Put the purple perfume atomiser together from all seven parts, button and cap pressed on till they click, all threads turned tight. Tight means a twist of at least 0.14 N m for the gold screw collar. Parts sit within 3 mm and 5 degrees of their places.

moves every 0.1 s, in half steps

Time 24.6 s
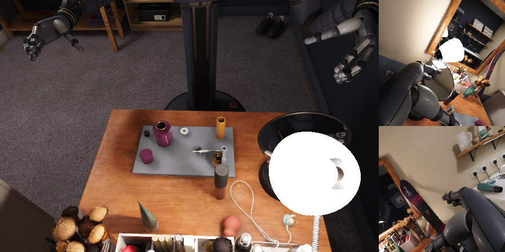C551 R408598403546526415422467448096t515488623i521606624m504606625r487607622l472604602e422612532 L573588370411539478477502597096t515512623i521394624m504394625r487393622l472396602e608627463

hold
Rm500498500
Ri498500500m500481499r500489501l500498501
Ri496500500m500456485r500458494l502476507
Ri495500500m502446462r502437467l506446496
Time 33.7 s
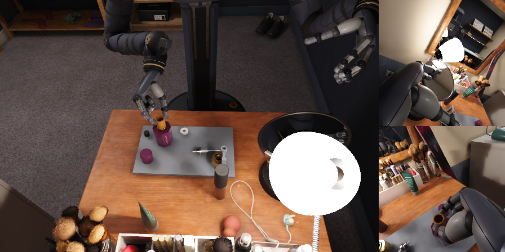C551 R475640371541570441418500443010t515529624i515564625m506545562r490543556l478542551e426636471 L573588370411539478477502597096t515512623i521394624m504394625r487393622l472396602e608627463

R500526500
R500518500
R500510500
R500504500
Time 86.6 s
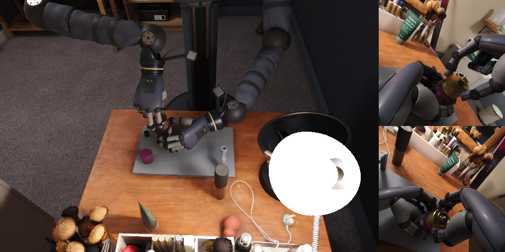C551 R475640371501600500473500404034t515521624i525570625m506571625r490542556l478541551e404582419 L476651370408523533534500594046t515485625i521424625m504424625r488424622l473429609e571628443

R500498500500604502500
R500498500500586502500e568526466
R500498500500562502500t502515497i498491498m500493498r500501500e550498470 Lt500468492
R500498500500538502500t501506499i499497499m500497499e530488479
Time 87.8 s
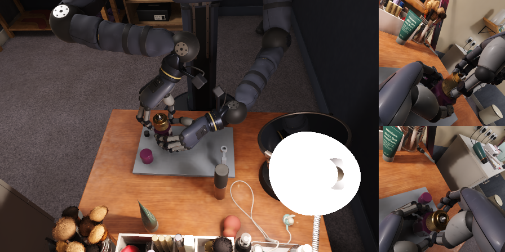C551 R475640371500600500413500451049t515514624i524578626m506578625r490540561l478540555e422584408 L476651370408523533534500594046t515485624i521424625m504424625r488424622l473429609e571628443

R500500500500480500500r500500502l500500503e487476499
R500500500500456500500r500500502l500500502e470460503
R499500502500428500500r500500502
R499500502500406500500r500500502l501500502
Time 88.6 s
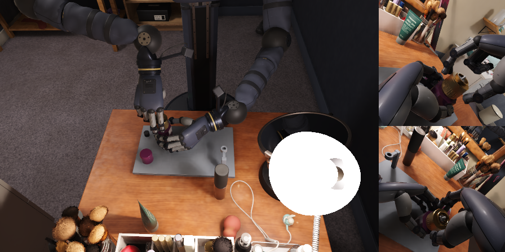C551 R475640371499600500508500400048t515515624i524578626m506578625r490540566l479539560e399571421 L476651370408523533534500594046t515485624i521424625m504424625r488424622l473429609e571628443

R500498500500406498500 Lt502467492i500518496
R498500500501420498500
R500498498502428500500
R500498498500436498500
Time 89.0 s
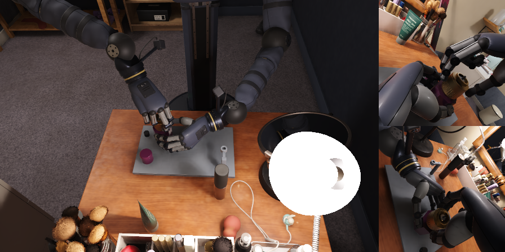C551 R475640371499600501567501426048t515515624i524578626m506578625r490540566l479539560e393564426 L476651370408523533534500594046t515485625i521424625m505424625r488424622l473429609e571628443

R500498498500442498500
R500498498500446500500
R501498498500444500500
R500500500500436500500e509540494
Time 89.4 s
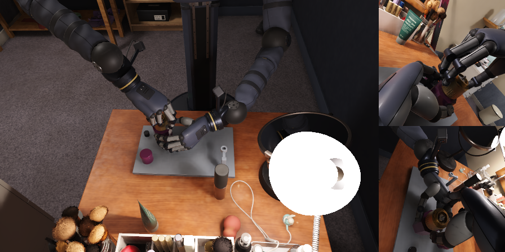C551 R475640370499600500592501460048t515515624i524578626m506578625r490540566l479539560e394562424 L476651370408523533534500594046t515485625i521424625m505424625r488424622l473429609e571628443

R500500502500428500500
R500500502500422500500
R502500500500410498500
R502500500500398500500
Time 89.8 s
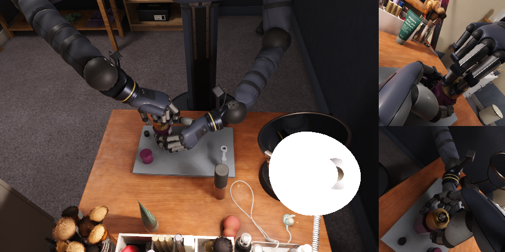C551 R475640371500600500598500519048t515515624i524578626m506578625r490540566l479539560e401571419 L476651370408523533534500594046t515485625i521424625m505424625r488424622l473429609e571628443

R502500500500394500500
R500500500500392500500e587504441
R500500500500392502500
R500500500499398502500t500505500i500495500m500495500
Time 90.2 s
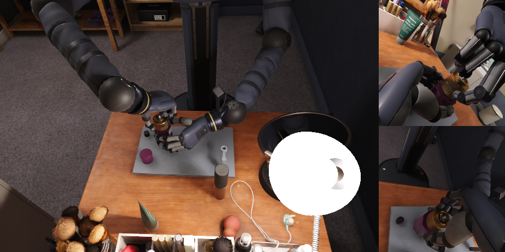C551 R475640371501600500553499585048t515515624i524578626m506578625r490540566l479539560e418573407 L476651370408523533534500594046t515485625i521424625m505424625r488424622l473429609e571628443

R500500500499416502500e563492471
R498500500499446502500t500505500i500495500m500495500
R498500500500494502500t500505500i500494500m500495500
R500500498500540502500m500495500
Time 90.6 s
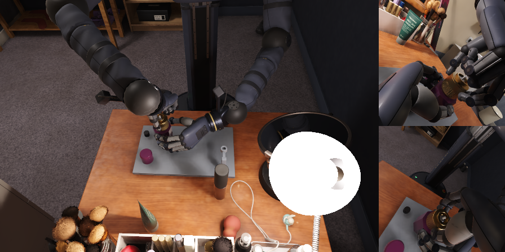C551 R475640371500600500518500598038t515520625i524572626m506573626r490540566l479539560e427573403 L476651370408522533534500594046t515485625i521424625m505424625r488424622l473429609e571628443

R498500499499576502500t500503499i500498499m500498499e444502525
R498502500498596500500t501510498i499495499m500495498r500500498l500500498
R498502500500604498500t502517496i499492498m500492497r500500497e416502546
R498500500500606500500t502518496i498491498m499491497r500500497l501500497
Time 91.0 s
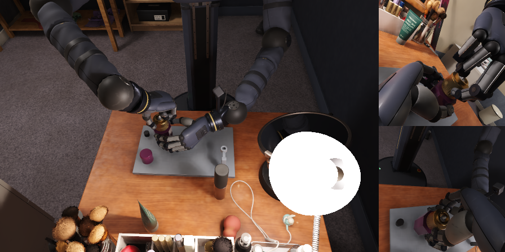C551 R475640371500600500574500567035t515522624i524572625m507572625r490540564l479539558e412573410 L476651370408523533534500594046t515485625i521424625m505424625r488424622l473429609e571628443

R500500500498608500500t502518496i498489498m499490497r500500497e419488558
R500500500498604499500r500500497l501501497
R498498500498592499500t502518496r500500497
R498500499498582500500r500500497l500500498e462466531
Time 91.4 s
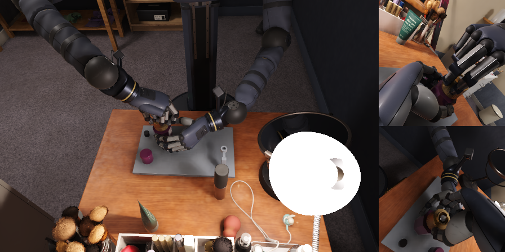C551 R475640371499600500600501497034t515522624i524571626m506572625r490540560l479540555e397570422 L476651370408523533534500594046t515485625i521424625m505424625r488424622l473429609e571628443

R500500498500574500500r500501497l500500498
R500500500500564498500
R500500500498558499500r500501498l500501498e490472509
R500500500498556500500
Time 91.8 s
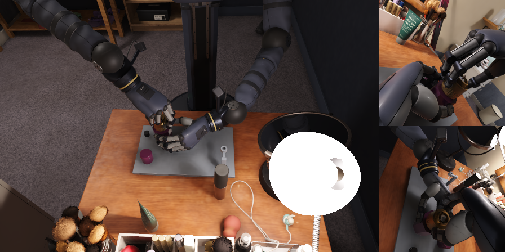C551 R475640371500600500586500449034t516522624i524571626m506571625r490541558l479540553e393563425 L476651370408522533534500594046t515485625i521424625m505424625r488424622l473429609e571628443

R500500500500558500500
R500500500500562500500r499501499l500501499
R500500500500566500500 Lt503467492
R500500498500574500500
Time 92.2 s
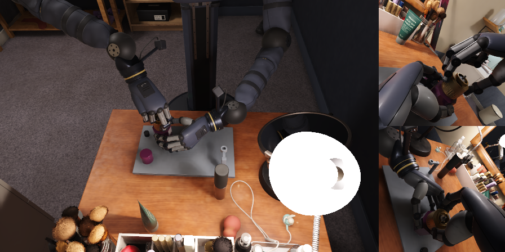C551 R475640371500600500554501416034t516522624i524571626m506571625r490542556l478542551e393566426 L476651370408523533534500594046t515485625i521424625m505424625r488424622l473429609e571628443

R501500498498588500500e531532472
R501500498498600500500
R501500498498606500500e563530446
R500500500500606500500
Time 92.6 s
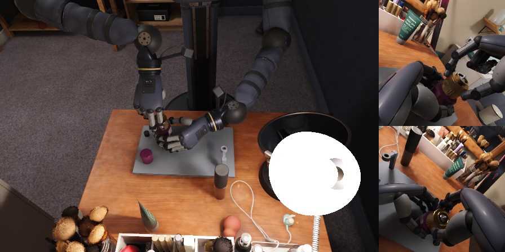C551 R475640371500600500485500401034t516522624i524571626m506571625r490542556l478542551e403574418 L476651370408523533534500594046t516485625i521424625m505424625r488424622l473429609e571628443

R500500498500606502500
R500500500500598502500e578532457
R500500502500576502500t500519496r500501499
R500500500500552502500t500511498i499494499m500495499r500501500e542502478
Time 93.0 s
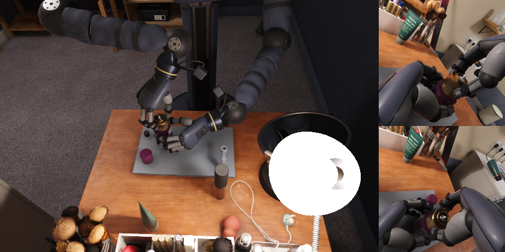C551 R475640371500600500424500435034t515521624i523571626m506571625r490542556l478542551e418580409 L476651370408522533534500594046t516485625i521424625m505424625r488424622l473429609e571628443

R500500500500530502500t500502500i500499500m500499500r500500501
R500500500500516502500t501499500i500501500m500501500r500499500e512490491
R500500500500512500500t501498500i500503500m500502500e510486491
R500500500500502500500t501497500i500504500m500504500 Lt501467492
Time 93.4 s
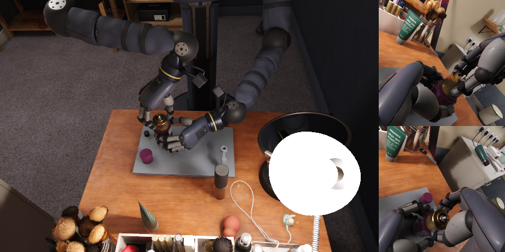C551 R475640370500600500414500449039t514519624i524573626m506573625r490542556l478542551e422578407 L476651370408523533534500594046t516485625i521424625m505424625r488424622l473429609e571628443

R500500502500476500500t501496500i500506500m500505500r500500502l500499501
R500500500500446500500m500504500r500499504e462476513
R498500500500418500500r500501505l501498505
R499498502500400500500r500499506l501499503
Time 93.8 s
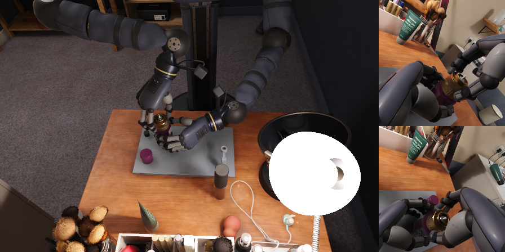C551 R475640370500600500439499421048t515515624i524578626m506577625r490541560l478540553e414574409 L476651370408522533534500594046t516485625i521424625m505424625r488424622l473429609e571628443

R500498502500392500500m501501500l501498504
R500500500500392500500r500498503l501499503
R500500502502392500500r500500502
R500498502500398498500r500500502l500500502e447468547
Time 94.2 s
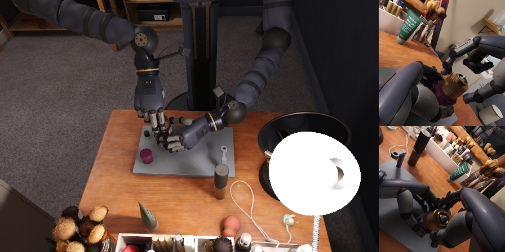C551 R475640371499600501516501401048t515515624i524578626m507578625r490540565l479538558e398568421 L476651370408523533534500594046t516485625i521424625m505424625r488424622l473429609e571628443

R500498500500412498500
R500498500501426498500
R500500498501434498500l500501501e496462501
R500500498500440498500
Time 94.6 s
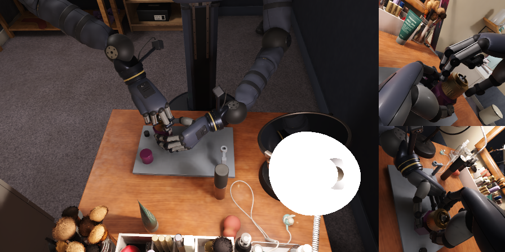C551 R475640371499600501565501424049t515515624i524578626m507578625r490540566l479538559e394561424 L476651370408523533534500594046t516485625i521424625m505424625r488424622l473429609e571628443

R500498498498446500500
R500498500498450500500
R500500500500448500500e503526497
R500500500502440500500e500558502
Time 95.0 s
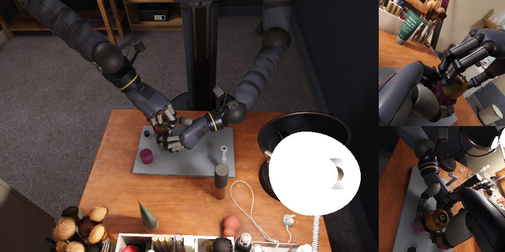C551 R475640370499600499592501460049t515515624i524578626m507578625r490540566l479539560e395560423 L476651370408522533534500594046t516485625i521424625m505424625r488424622l473429609e571628443

R500500502502432500500e513568493
R500500502500424500500
R500500502500412500500
R502498500500400500500
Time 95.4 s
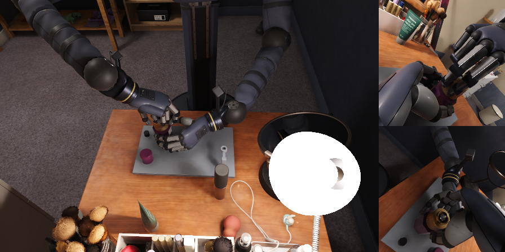C551 R475640371499600500598500517049t515515624i524578626m507578625r490540566l479539560e401571419 L476651370408523533534500594046t516485625i521424625m505424625r488424622l473429609e571628443

R502500500500394500500
R500500500500392500500
R500500500500392500500e588498447
R500500500499396502500t500504500i500495500m500495500e585482451
